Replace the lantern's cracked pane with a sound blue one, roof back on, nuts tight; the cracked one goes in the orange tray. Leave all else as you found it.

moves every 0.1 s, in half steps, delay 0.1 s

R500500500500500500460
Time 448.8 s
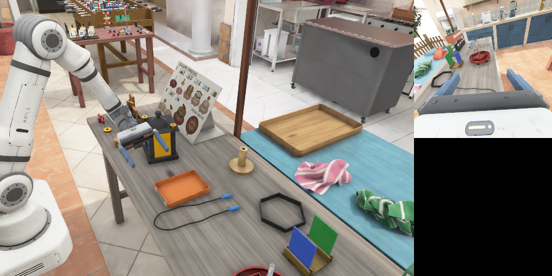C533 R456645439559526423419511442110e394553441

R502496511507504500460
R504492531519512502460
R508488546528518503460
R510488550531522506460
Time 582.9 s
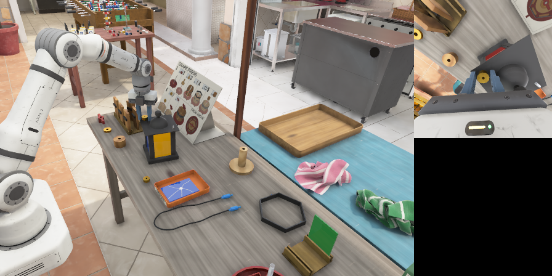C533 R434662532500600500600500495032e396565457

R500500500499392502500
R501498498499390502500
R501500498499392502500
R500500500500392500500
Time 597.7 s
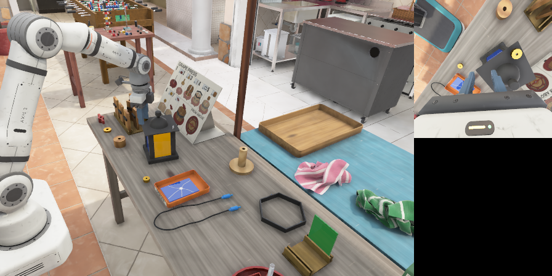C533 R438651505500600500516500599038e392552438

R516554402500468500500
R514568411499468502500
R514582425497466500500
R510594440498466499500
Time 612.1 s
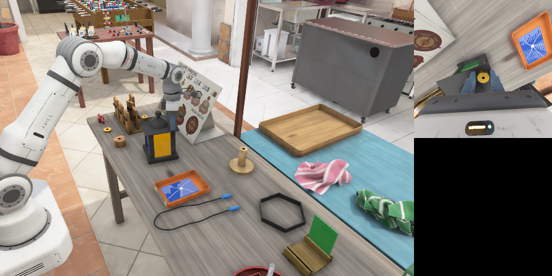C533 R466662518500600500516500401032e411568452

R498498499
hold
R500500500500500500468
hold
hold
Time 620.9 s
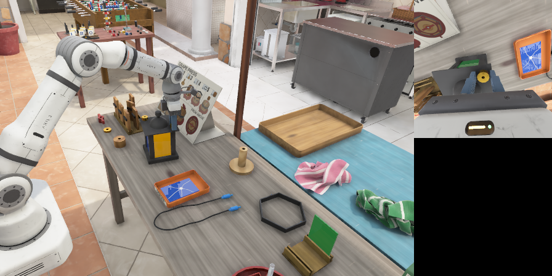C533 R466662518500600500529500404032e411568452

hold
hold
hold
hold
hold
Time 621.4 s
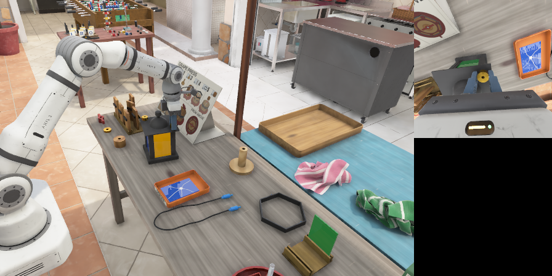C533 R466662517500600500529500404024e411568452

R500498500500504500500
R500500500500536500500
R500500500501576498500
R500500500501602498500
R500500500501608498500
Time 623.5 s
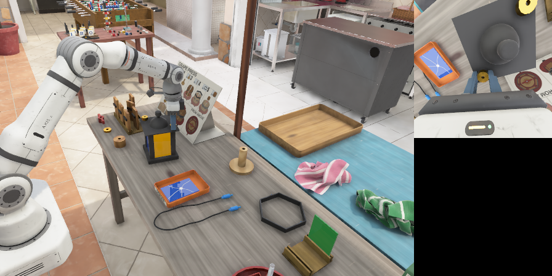C533 R466662517499600500496500600024e412568452

R500498500500610497500
R500500500500608497500
R500500500501608498500
R499500502501608498500
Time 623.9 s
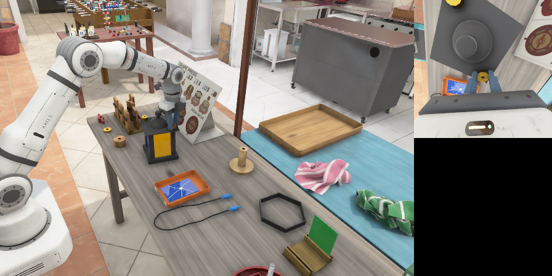C533 R466662517500600500568500573024e411568452

R499500502501610498500
R499500502501610498500
R500500500500608497500
R500500500500606497500
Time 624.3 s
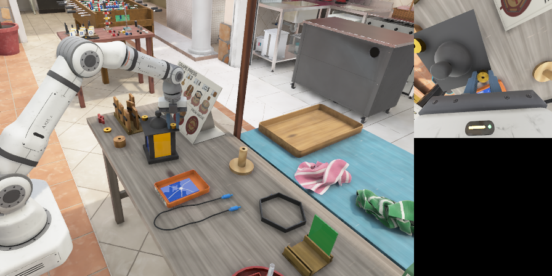C533 R466662517499600500600501503024e412568452

R500500500500574497500
R500498500500532497500
hold
hold
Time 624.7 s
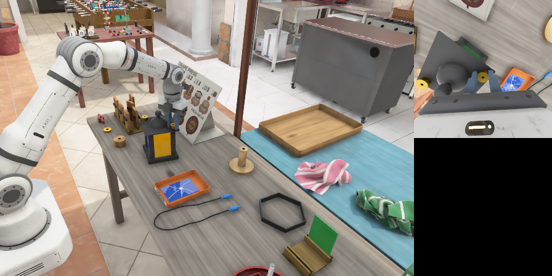C533 R466662517499600500588501453024e412568452

R500498500501500498510
R500498500501500498508
hold
R500500500
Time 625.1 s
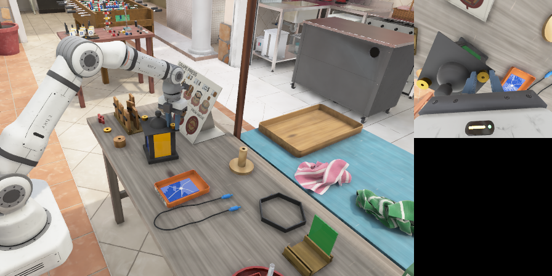C533 R466662517499600500588501453034e411568452

R500502500498496499500
R500500500498464499500
R500500500500424500500
R500498500500398500500
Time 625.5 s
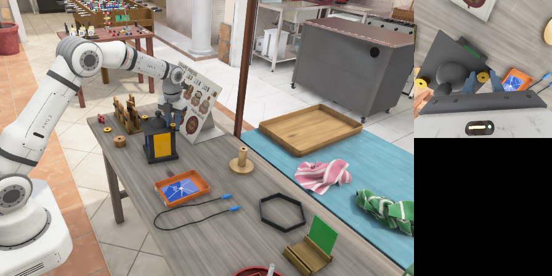C533 R466662518500600500592500462032e411568452

R500500500499392502500
R500500500499392502500
R500500500499392502500
R501498498500392500500
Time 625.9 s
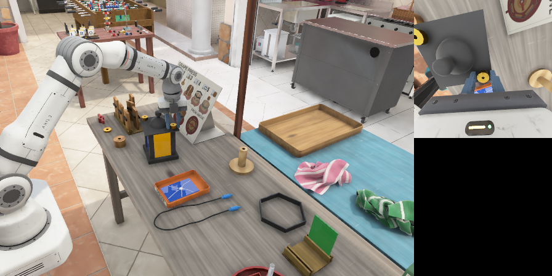C533 R466662518500600500594500535032e411568452

R498500499500390500500
R500500500499390502500
R500500500499392502500
R500500500499392502500
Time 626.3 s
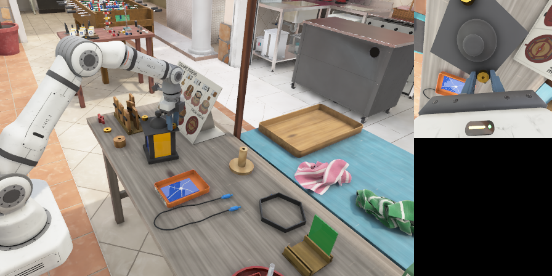C533 R466662518500600500541500591032e411568452

R498498499499392502500
R500498500500392500500
R500500500500392500500
R500500500499392502500
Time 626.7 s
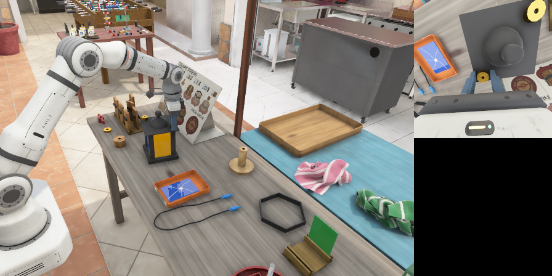C533 R466662518500600500465500594032e411568452

R500500500499390502500
R500500500500390500500
R500498497500392500500
R498498499499392502500
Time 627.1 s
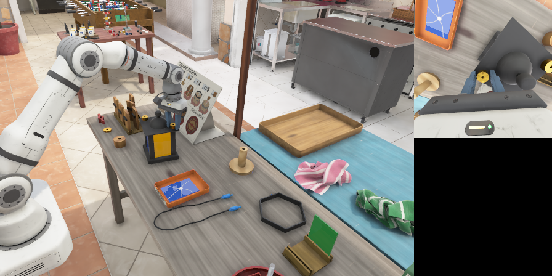C533 R466662518500600500409500541032e411568452

R500500500499392502500
R500500500500392500500
R500500500500392500500
R500498500500392500500
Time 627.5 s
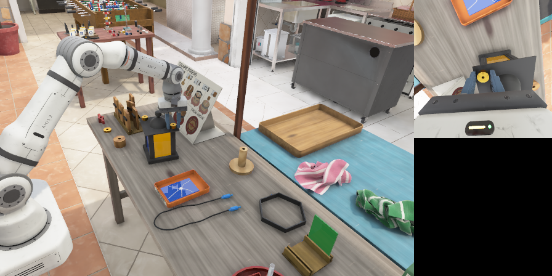C533 R466662517500600500406500465032e411568452

R500500500499390502500
R500500500500390500500
R500500500500392500500
R500498500500392500500
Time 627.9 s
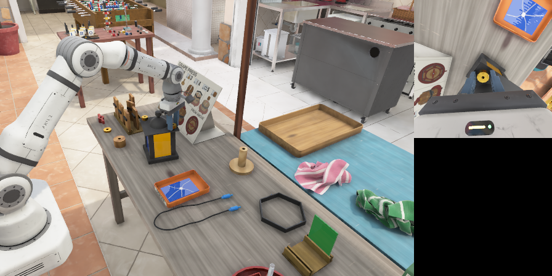C533 R466662518500600500459500409032e411568452

R500498500499394502500
R500500500500426500500
R500500500500468500500
hold
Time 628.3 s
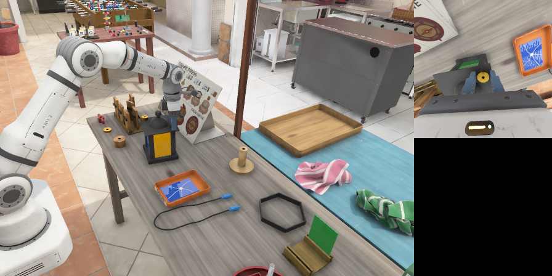C533 R466662518500600500527500404032e411568452

hold
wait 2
R498500499500500500468
hold
hold
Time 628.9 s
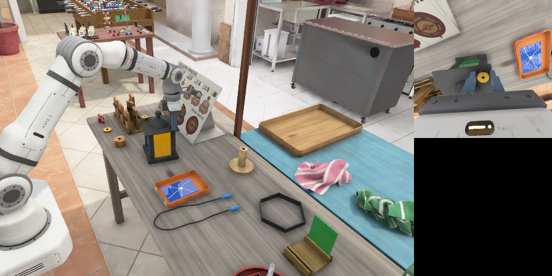C533 R466662518500600500529500404032e411568452

hold
hold
hold
R500500500500518500500
R500500500501560498500
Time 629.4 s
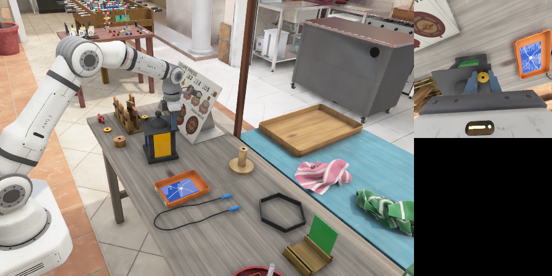C533 R466662517500600500530500404024e411568452

R500500500501596498500
R500500500501612498500
R500500500501616498500
R500500500501616498500
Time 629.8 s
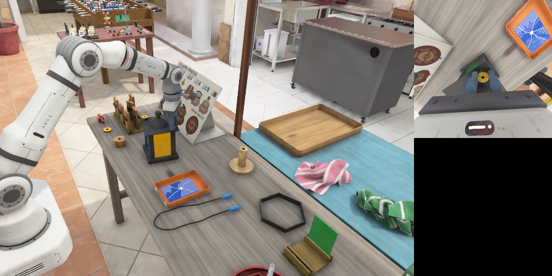C533 R466662517500600500472500404024e411568452

R500500500501614498500
R500500500501614498500
R500500500501614498500
R500500500501616498500
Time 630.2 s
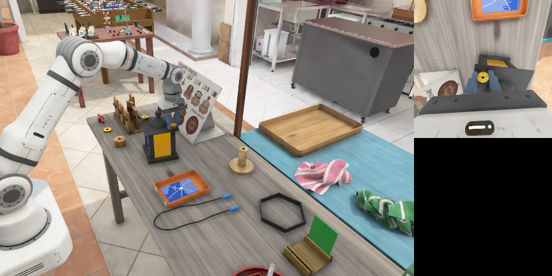C533 R466662518500600500410500456024e411568452

R500500500501616498500
R500500500500614497500
R500500500500614497500
R500500500500614497500
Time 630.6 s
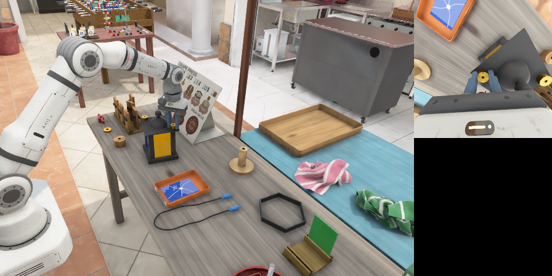C533 R466662518499600500407499537024e412569452

R500500500500616497500
R500500500500616497500
R500500500500614497500
R500500500500614497500
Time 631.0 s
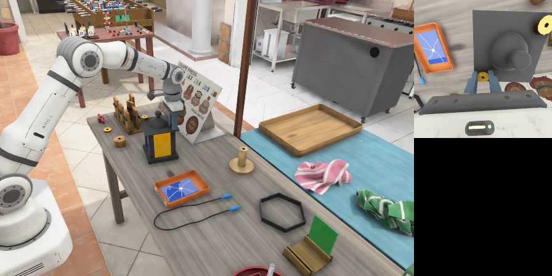C533 R466662518499600500465500593024e412569452

R500500500500616497500
R500500500500616497500
R500500500500604497500
R500500500501574498500
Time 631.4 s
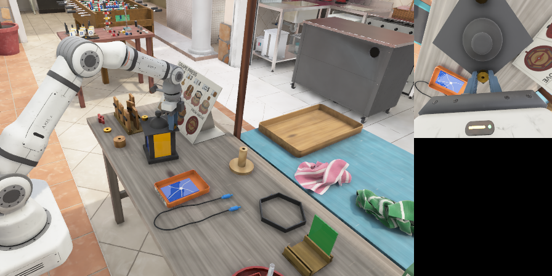C533 R466662517499600500545500589024e412568452

R500500500501550498500
R500500500501542498500
R500500500501540498500
R500500500500540500500
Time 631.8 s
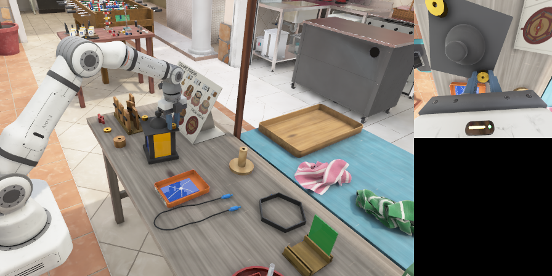C533 R466662517500600500579500562024e411568452

R500500500500534500500
R500500500500520500500
hold
hold
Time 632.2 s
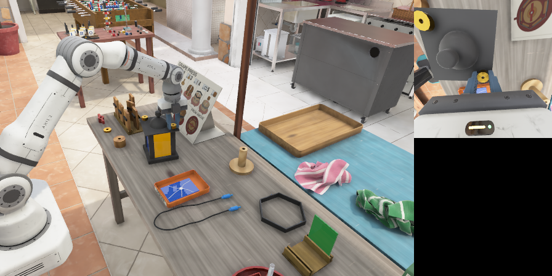C533 R466662517500600500590500544024e411568452

hold
hold
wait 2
R500502500500512500500
R500502500500520500500
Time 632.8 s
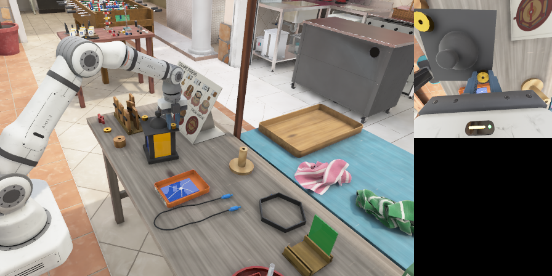C533 R466662517500600500590500543024e411568452

R500502500500524500500
R500502500500524500500
R500502500500518500500
hold
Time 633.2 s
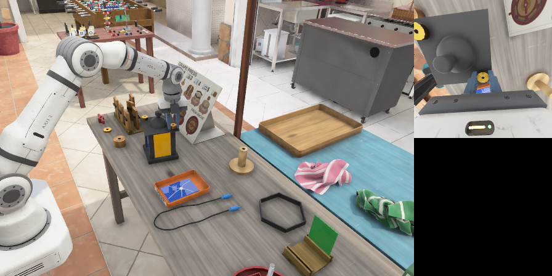C533 R466662517500600500595500531025e411568452

hold
R500502500500504500514
hold
hold
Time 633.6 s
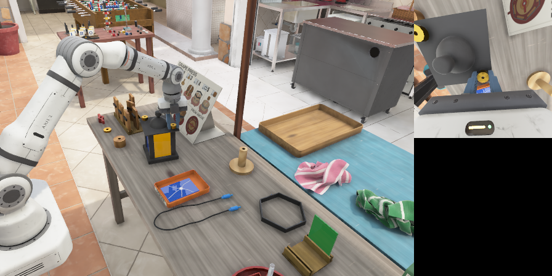C533 R466662517500600500595500530025e411568452

R500500500
R500494500
R500472500
R500448500501502498500
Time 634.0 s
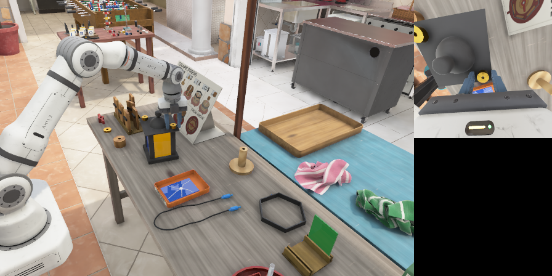C533 R466662518500600500596500529039e411568452

R498420496510502490500
R493404492520500483500
R481402478526498479500
R469418464524500481500
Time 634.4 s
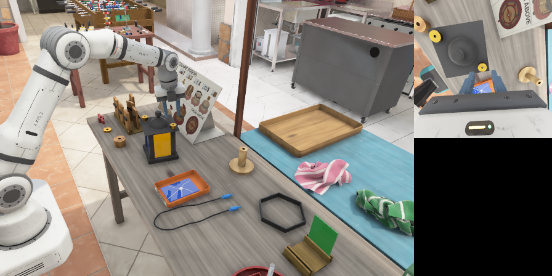C533 R465645517508599510596490528039e406561445

R470442463519500484500
R476460472514500488500
R488482486508500493500
R496494495
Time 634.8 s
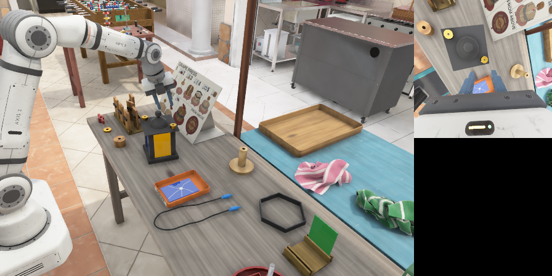C533 R460634510519596522594476525039e393549430

hold
R500500500
hold
hold
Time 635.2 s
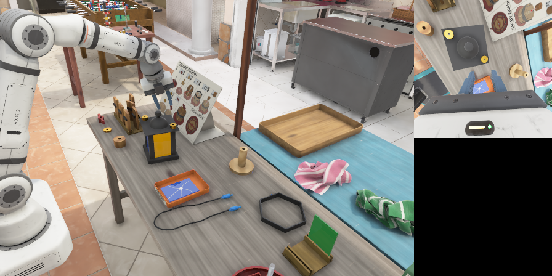C533 R460633510519595523594475525039e392548429

hold
hold
hold
hold
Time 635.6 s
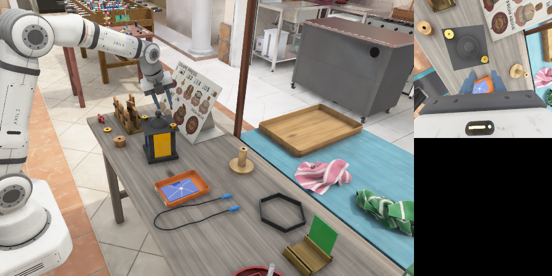C533 R459633510519596523594475525039e392548429

hold
hold
hold
hold
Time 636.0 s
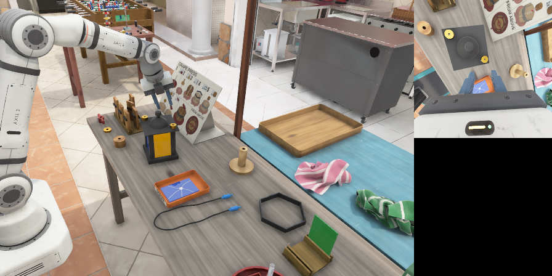C533 R459633510519596523594475525039e392548429

done
